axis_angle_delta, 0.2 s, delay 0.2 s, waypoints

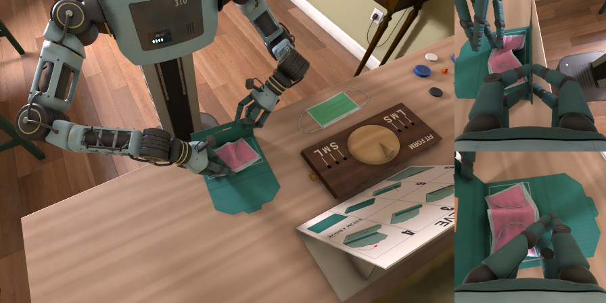R 481 -12 34, 17 69 -70, 97 -24 0, 0, tips 19 24 126, 19 36 141, -19 10 140, -19 -10 140. L 386 103 57, 8 -71 -70, -97 9 -20, 0, tips 19 9 128, 19 -4 126, -19 -5 127, -19 8 128. Base. Camera 823 -161 716, -47 23 -85, 43 90 0

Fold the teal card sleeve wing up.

right position: 0.0 0.0 -1.0; rotation: -0.76 0.64 -0.06 0.9; thumb: 0.0 1.0 -0.7; index: 0.0 -2.2 -0.1; middle: 0.0 0.0 0.0; ring: -0.1 0.0 0.0
left position: 1.7 -0.1 0.2; rotation: 0.07 1.00 0.00 17.0; thumb: 0.0 -1.2 -0.5; index: 0.0 1.6 -0.8; middle: 0.0 1.8 -1.0; ring: 0.0 -1.9 -1.0
base: 0.0 0.0 0.0
